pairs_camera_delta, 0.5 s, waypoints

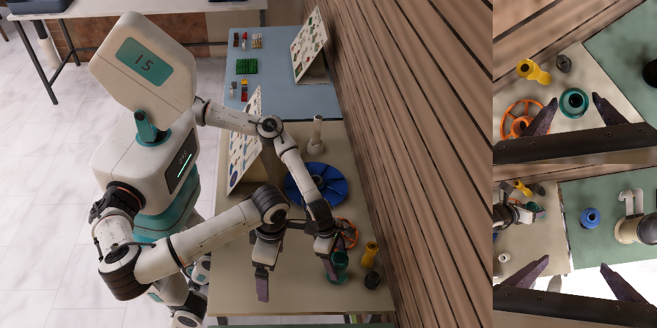R 60 261 942, 5 71 71, -29 68 -67, 128. L 303 332 1273, 35 76 54, -46 64 -61, 86. Base. Camera 1212, -5 -71 -71

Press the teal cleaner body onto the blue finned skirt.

L: position x=+0 y=-1 z=-1 grip=-55
